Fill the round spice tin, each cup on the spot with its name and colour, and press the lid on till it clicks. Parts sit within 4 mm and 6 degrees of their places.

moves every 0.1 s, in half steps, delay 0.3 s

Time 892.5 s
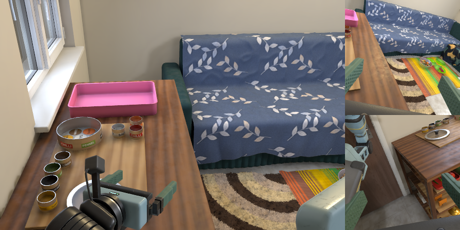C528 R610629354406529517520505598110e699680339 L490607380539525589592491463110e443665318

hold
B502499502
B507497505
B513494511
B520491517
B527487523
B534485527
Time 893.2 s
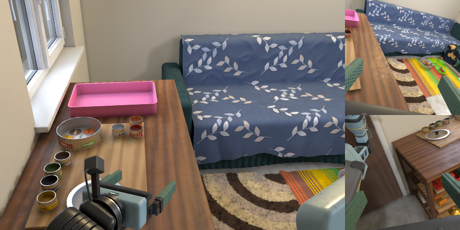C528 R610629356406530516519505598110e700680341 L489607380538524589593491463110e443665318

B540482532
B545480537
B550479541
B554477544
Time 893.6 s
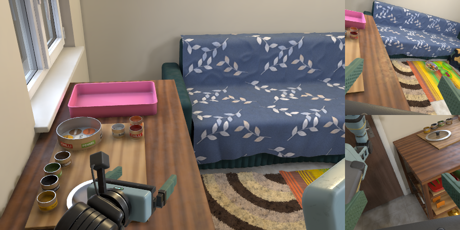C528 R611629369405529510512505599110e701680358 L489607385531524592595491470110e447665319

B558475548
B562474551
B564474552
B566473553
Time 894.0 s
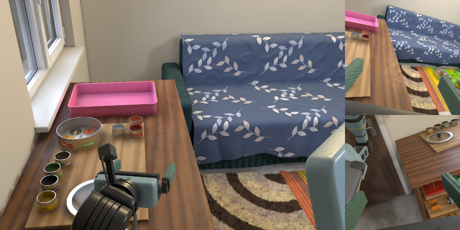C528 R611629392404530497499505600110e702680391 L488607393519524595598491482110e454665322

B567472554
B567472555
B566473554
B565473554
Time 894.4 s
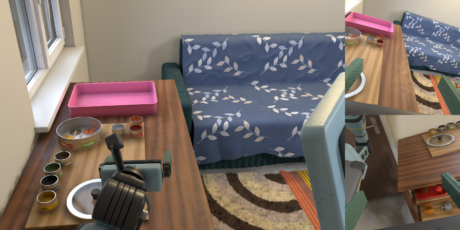C528 R606629421406530482483505598110e696680434 L484607402504524597600491498110e462665327

B563474552
B561474550
B558475547
B554477544
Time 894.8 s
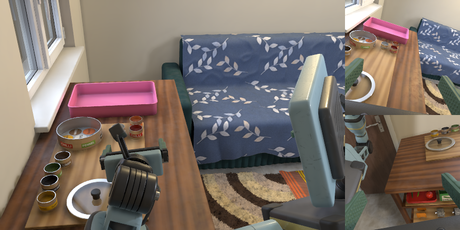C528 R596629450410529467467506594110e683680477 L480607411488525596599491514110e470665333

B549479540
B544481536
B538484531
B532486526
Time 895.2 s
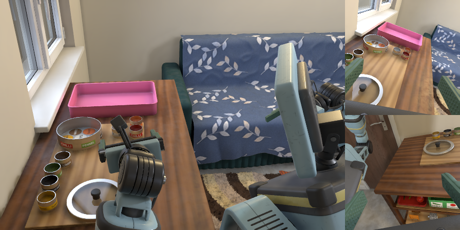C528 R585629473416529455455506589110e667680512 L474607418475525594596491528110e475665340

B525488521
B519491516
B513494511
hold
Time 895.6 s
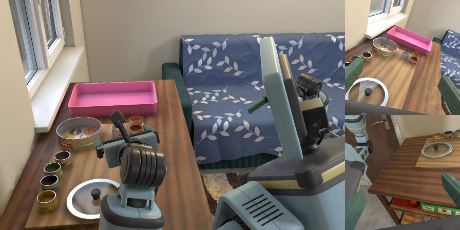C528 R575629487420529448447506585110e652680535 L470607423467525591593491536110e479665345

hold
hold
hold
hold
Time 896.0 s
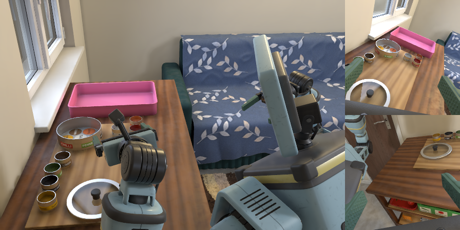C528 R572629491421529446445506583110e647680543 L469607424464525590592491539110e480665347

hold
hold
hold
R500492500e507490501 L500492500e498494501
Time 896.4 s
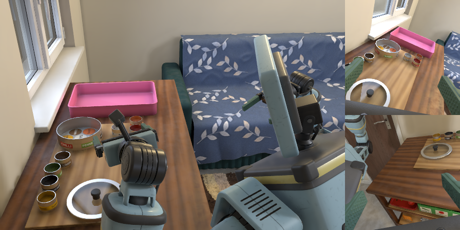C528 R572629490421529446445505583110e647680542 L469607423465525590592491539110e480665347

R502478499e516470501 L501478497e499482503
R502464499e521452501 L503462496e500466500
R502452499e516444501 L503452496e501454497
R501448497e511442499 L500448500e501450497
R500452500501500502500e513448498 L500452500e501454497
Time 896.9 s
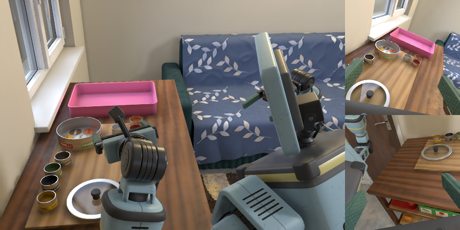C528 R573625490421529446445505583110e648677543 L469604423465524590592491539110e480663347

R498460501e512456496 L500460500501500502500e502462499
R498464501500500500500e512458496 L500462500e502464499
R500462500e512456496 L499462503e502462499
R501462502e512456496 L498462501e502460499
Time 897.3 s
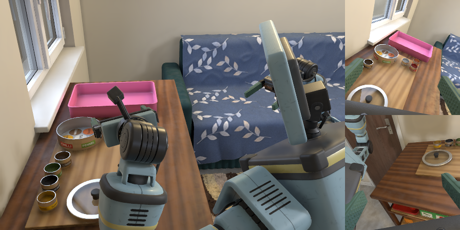C528 R573615490421529446445505583110e651665543 L470593423465524590592491539110e480652346

R499468503e513462495 L498468501499500498500e501468502
R499484503499500498500e515474495 L499482503e498482505
Re510490497 L497496504
R498502501
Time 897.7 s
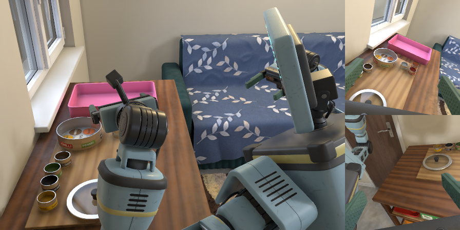C528 R573607490421529446445505583110e654655542 L469585423465524590592491538110e480644346

L500500500
hold
hold
B502499500
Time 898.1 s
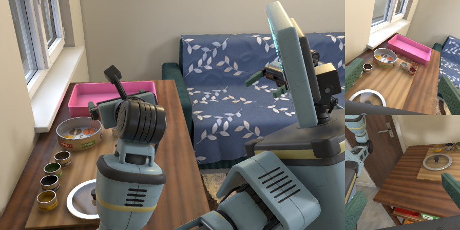C528 R572606490421530446445506583110e656652541 L469584424465525590592491538110e480642347

B507496500
B515491501
B523486502
B531482502
B537478502
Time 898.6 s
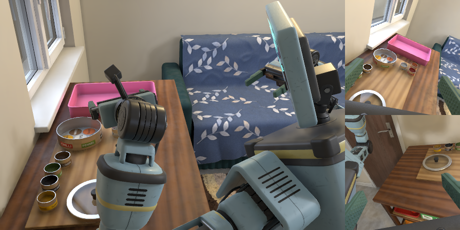C528 R572605491421530446445505583110e655652542 L469584424465524590592491538110e480642348

B543474502
B548471503
B553469503
B556467503
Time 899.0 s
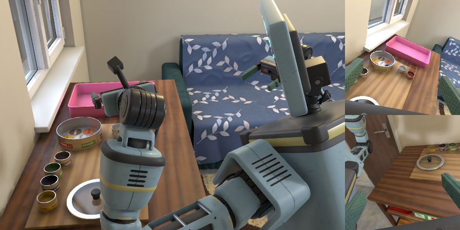C528 R571605505422530445444505583110e653652557 L468584438464524590592491539110e479642362

B559466503
B560464503
B560464504
B560464504
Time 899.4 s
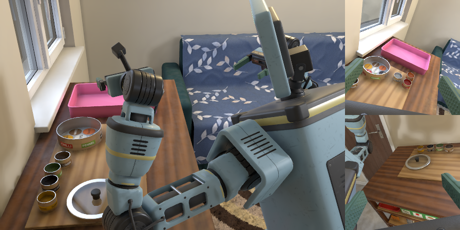C528 R568605531422530445444505582110e650652583 L466584463463524590591491540110e477642386

B559465503
B557467503
B554469503
B549471503
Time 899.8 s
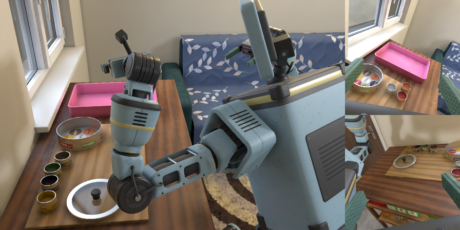C528 R564605561423530444443505582110e646652614 L463584491462525589591491541110e475642415

B544474502
B539477502
B532481502
B525485502
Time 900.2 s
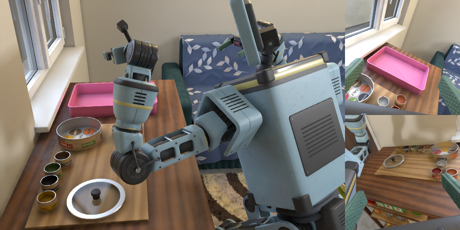C528 R561606588423530443442506581110e642652641 L460584517462525589591491541110e473642441

B518489501
L502500495 B510494501
hold
hold
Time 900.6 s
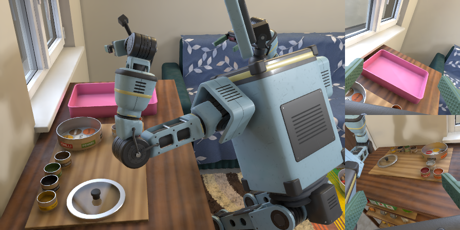C528 R558606604424530443441506581110e639652658 L458584533461525589590491542110e472642457

hold
hold
hold
hold
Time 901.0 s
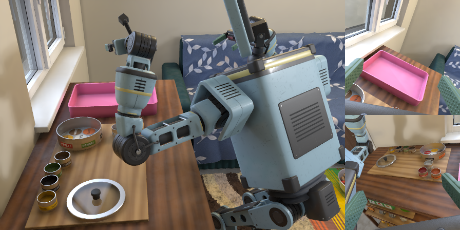C528 R558605606424530443441505581110e639652661 L458584535461525589590491542110e471642459

hold
L501516506
L504534516497498499494
L504558525492496493500
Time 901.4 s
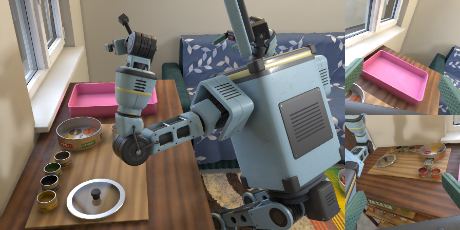C528 R558605606424530443441506581110e639652661 L458584535461525589590491542110e471642459

L507578530486492489486
L508588534479488486500
L509590536475486481486
L508590534474486480500
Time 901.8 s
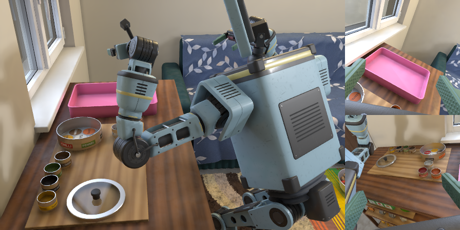C528 R558605606424530443441505581110e639652661 L458591538460528588589490544104e471646461

L507590532473486482487
L507590532473486482500
L510590533474486480487
L510588533474484480500
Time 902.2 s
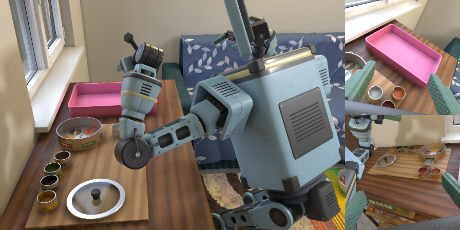C528 R558605606424530443441505581110e639652661 L460610546457547577583488554077e472647460

L512588532473484482486
L511588530473486482500
L512588532474486480487
L512588532474486480500
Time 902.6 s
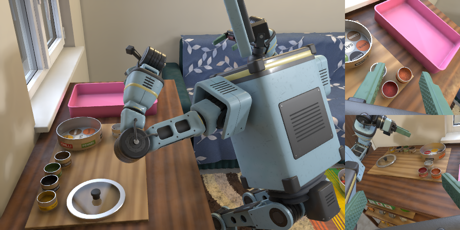C528 R558605606424530443441505581110e639652661 L462630553457566561575488565051e472637458

L514588531475486481495e500384561
L514588531475486481500
L512588528477486481500
L510586520480490483500
